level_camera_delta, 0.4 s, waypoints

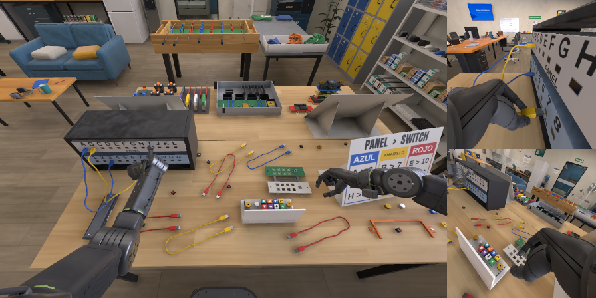R 318 512 282, -33 94 -11, -33 0 95, 12, tips 13 22 105, 13 57 106, 5 36 62, -8 34 56, -18 33 50. L -382 653 471, -21 77 61, 95 0 33, 4, tips 9 -25 105, 14 -46 106, 6 -37 55, -8 -35 49, -18 -34 45. Base. Head 0 48. Camera 741, 0 75 67, 100 0 0

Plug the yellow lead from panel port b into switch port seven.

R500500500500500500501t500500500i500500500m500500499r500500500l500500499 L499500503500499500496t504487497i501508498m500500500l500500500 B500500500
